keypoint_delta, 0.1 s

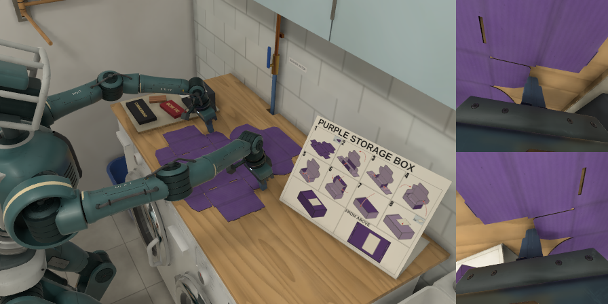R 117 965 1062, 24 96 12, -49 1 87, 0. L -70 965 1396, 22 97 13, -49 -1 87, 0. Base. Camera 980, 0 61 79, 100 0 0

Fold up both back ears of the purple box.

R479500487498500502498500502 L481501482500500498500500498 B500500500
